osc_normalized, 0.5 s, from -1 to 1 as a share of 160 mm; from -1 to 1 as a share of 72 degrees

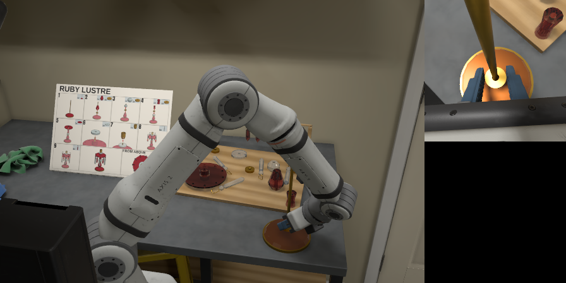R 375 -362 868, 48 47 -75, 71 -70 1, 32. Camera -516 -348 1607, 85 18 -49, 20 -98 -2

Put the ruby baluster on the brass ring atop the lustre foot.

[-0.026, -0.046, 0.056, -0.003, 0.003, 0.007, 0.15]
